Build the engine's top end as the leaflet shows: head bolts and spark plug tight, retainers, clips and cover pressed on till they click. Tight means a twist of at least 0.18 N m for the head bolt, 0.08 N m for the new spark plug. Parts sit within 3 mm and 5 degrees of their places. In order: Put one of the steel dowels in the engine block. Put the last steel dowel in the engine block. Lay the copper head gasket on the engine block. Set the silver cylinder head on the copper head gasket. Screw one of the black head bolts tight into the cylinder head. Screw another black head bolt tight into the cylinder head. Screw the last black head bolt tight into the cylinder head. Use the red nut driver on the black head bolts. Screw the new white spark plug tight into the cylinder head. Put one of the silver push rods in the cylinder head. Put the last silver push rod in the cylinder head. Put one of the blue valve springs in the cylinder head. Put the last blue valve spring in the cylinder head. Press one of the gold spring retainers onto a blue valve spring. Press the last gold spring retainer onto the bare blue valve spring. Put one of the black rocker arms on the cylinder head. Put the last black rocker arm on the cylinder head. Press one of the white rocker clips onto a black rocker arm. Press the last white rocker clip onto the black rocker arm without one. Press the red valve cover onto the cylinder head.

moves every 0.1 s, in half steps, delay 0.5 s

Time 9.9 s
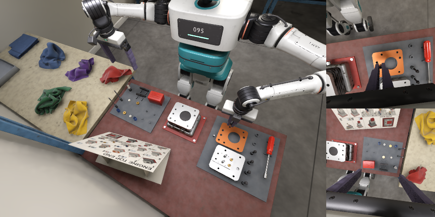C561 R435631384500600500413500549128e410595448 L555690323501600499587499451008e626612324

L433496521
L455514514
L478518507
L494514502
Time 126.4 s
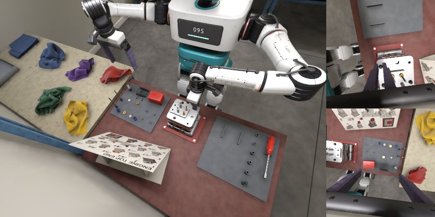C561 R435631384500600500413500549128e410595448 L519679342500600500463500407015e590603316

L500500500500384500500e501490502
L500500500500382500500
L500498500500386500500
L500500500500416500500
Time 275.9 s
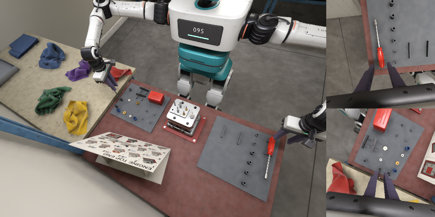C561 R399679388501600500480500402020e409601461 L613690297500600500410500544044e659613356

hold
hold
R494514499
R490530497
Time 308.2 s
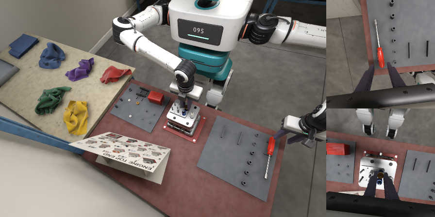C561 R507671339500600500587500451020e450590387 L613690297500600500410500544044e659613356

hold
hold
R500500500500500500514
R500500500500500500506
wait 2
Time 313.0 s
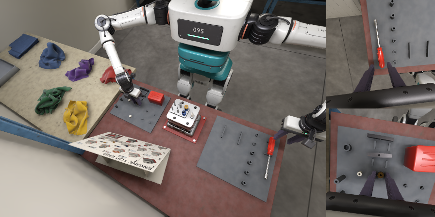C561 R426717378500600500587500452028e408613442 L613690297500600500410500544044e659613356

R502470499
R512444493e501474502
R528422484
R553420467
R576430455
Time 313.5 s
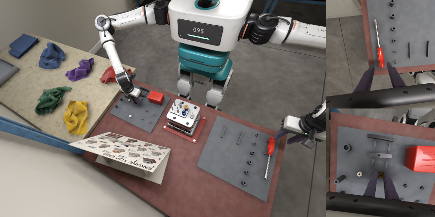C561 R426716378500600500587500452020e408613442 L613690297500600500410500544044e659613356

R587434449
R588434448e524462429
R587436449e532460426
R587436449
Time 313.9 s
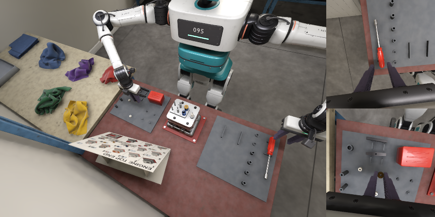C561 R432701374500600500587500451020e409607441 L613690297500600500410500544044e659613356

R588436448
R588436448
R588436448
R588436448
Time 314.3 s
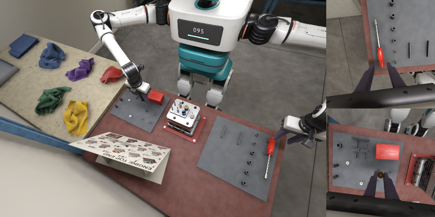C561 R452687363499600500587501452020e414599425 L613690297500600500410500544044e659613356

R588438448e567464439
R590442447
R592458445
R588478448
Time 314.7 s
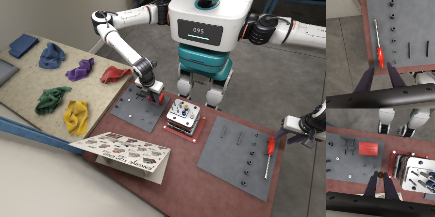C561 R469674353500600501587500451020e421594412 L613690297500600500410500544044e659613356

R575504456
R553524467
R527534482
R508532494
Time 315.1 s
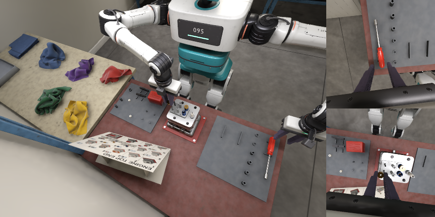C561 R491660340500600501587501451020e441586394 L613690297500600500410500544044e659613356

R500520500
hold
hold
R500500500
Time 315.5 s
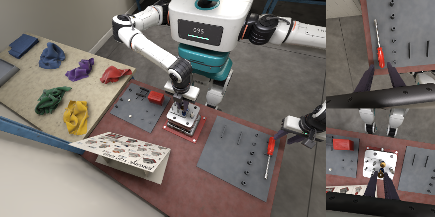C561 R503664332500600501587501451020e452589386 L613690297500600500410500544044e659613356

hold
R499502498
R499506498
R499508498
R500510500
R500512500
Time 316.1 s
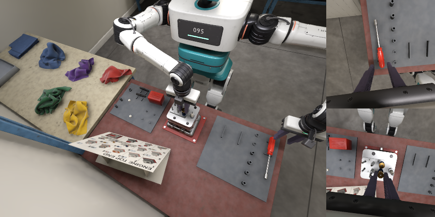C561 R503666332500600500587500451020e451590386 L613690297500600500410500544044e659613356

R500512500
R500510500
R500510500
R500510500
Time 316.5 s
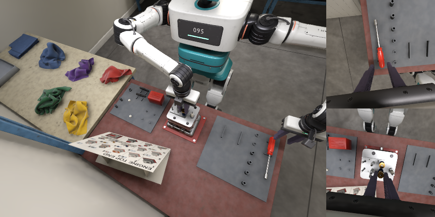C561 R503668332500600500587500451020e451591386 L613690297500600500410500544044e659613356

R500510500
hold
hold
R499504498
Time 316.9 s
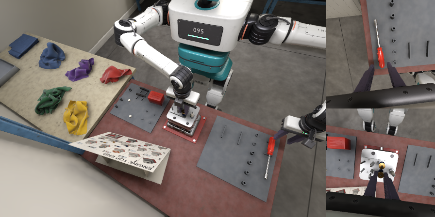C561 R503670332500600500587500451020e451592385 L613690297500600500410500544044e659613356

R499500498
R499496498
hold
hold
R500500500
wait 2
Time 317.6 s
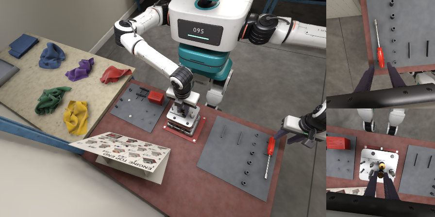C561 R503670332500600500587500452020e451592385 L613690297500600500410500544044e659613356

hold
R500500500500500500515
R500500500500500500506
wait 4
R500496500
R500486500
R500474500
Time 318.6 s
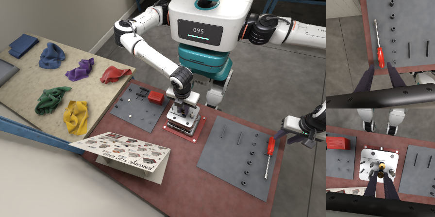C561 R503670332500600500587500451024e451592385 L613690297500600500410500544044e659613356

R500462500
R490456507500496500500
R463460531500486500500
R437478556500472500500
R419508569500456500500
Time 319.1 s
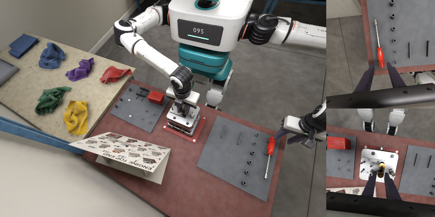C561 R503668332500600500587500451026e451591386 L613690297500600500410500544044e659613356

R414534575500444500500
R416552574503440500500
R417560573503440500500
R419564572503440500500
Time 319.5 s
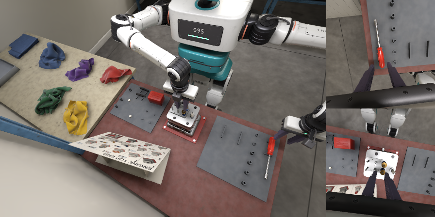C561 R500661335500600500590500456026e448587389 L613690297500600500410500544044e659613356

R419564572501440502500e439534584
R420562570500440500500
R420562570500440500500
R419562569501440502500
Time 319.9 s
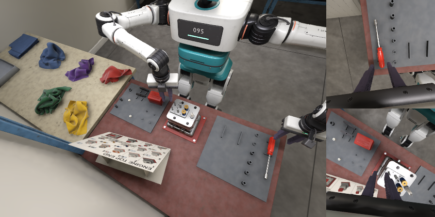C561 R482666351500600499600500493026e428591404 L613690297500600500410500544044e659613356

R419562569501440502500
R420562570503440500500
R424560568501444502500e488524597
R430556560500452500500
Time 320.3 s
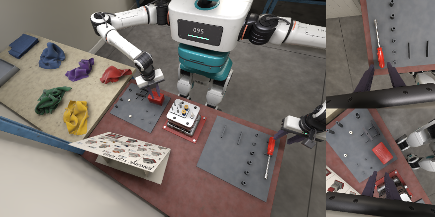C561 R462682369500600499590500543026e412602428 L613690297500600500410500544044e659613356

R443550551500464500500
R461548535501478502500
R476540518501490502500
R489526506
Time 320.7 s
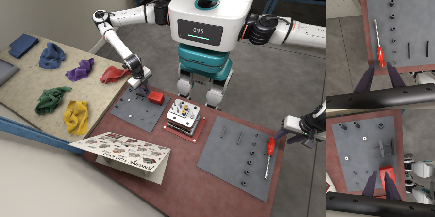C561 R444696384500600500562500579026e408610450 L613690297500600500410500544044e659613356

R498514501
hold
hold
R499520498
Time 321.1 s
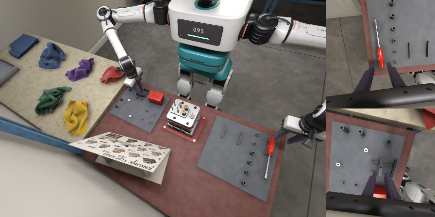C561 R433707394500600500542500591026e408614460 L613690297500600500410500544044e659613356

R498540497
R499538498
R499522498500500500474
R500510500
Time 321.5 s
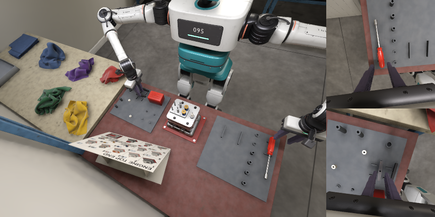C561 R432710394500600500542500591026e408614460 L613690297500600500410500544044e659613356

hold
hold
R500498500
R500480500
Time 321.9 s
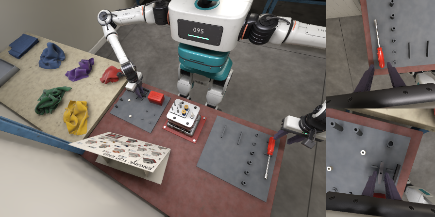C561 R432716394500600500542500591026e408616457 L613690297500600500410500544044e659613356

R503458498
R513432490e501476504 Le500502500
R527414479e500468487
R551414461500502500500
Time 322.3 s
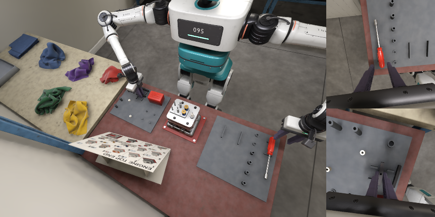C561 R432717394500600500541500591013e408616457 L613690297500600500410500544044e659613356

R571424448
R579434442501502502500
R580438440500504500500
R581438438e523458405
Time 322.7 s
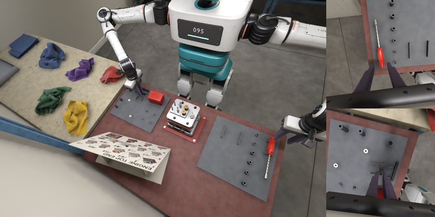C561 R435703392500600500542500591013e408612458 L613690297500600500410500544044e659613356

R584438439500502497500
R583438437500504500500
R583438437
R582440440499502498500
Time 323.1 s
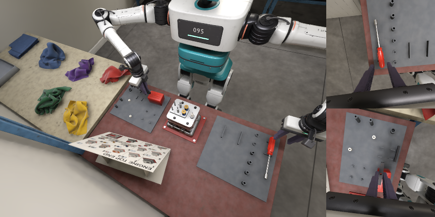C561 R452687379499600500544500590013e409605439 L613690297500600500410500544044e659613356

R584440439499504498500
R583442437e567464426
R583448437499502498500e572466433
R578460441499502498500
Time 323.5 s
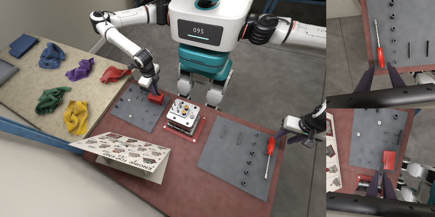C561 R470674365499600501546500589013e418596418 L613690297500600500410500544044e659613356

R568476448
R551498461497502500500
R535516473
R518520487
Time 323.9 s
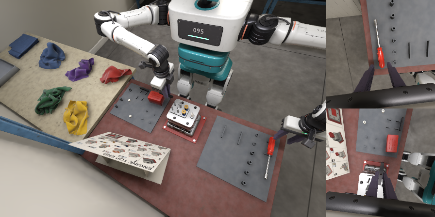C561 R486662353499600501547500588013e428590405 L613690297500600500410500544044e659614356

R505514496
hold
hold
hold
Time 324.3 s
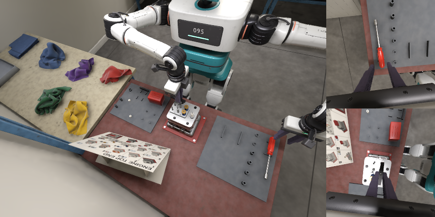C561 R500659343500600500549500587013e442588393 L613690297500600500410500544044e659614356

hold
R498504501
R498506501
R500508500
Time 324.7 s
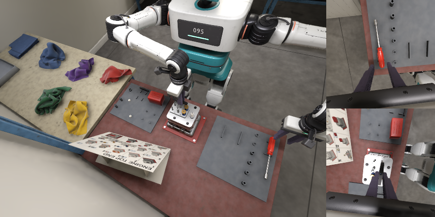C561 R501661342500600500549500587013e444589391 L613690297500600500410500544044e659614356

R500510500
R500510500
R500510500
R500510500
R500510500
